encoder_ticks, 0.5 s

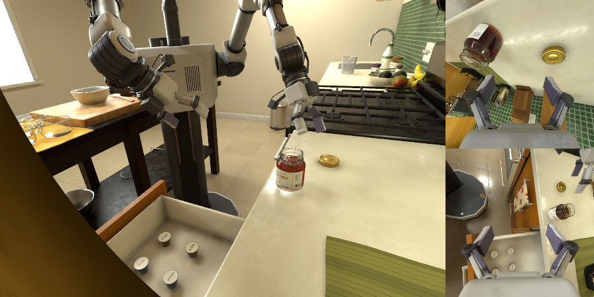R joints 136 -6 82 48 -72 23, 587 -63 333, -18 64 -75, 71 61 35, 96. L joints 141 -1 105 -25 -1 51, 671 248 274, 58 1 -82, -36 90 -24, 90. Torso joints 654. Camera 1143 -160 514, -86 27 -43, 33 94 -6
3594,1981,2985,2592,1232,2307,96,3653,2041,3237,1768,2034,2625,90,654

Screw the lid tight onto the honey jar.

3438,1966,2918,2881,1242,2392,96,3583,2069,3066,1782,1738,2930,90,654
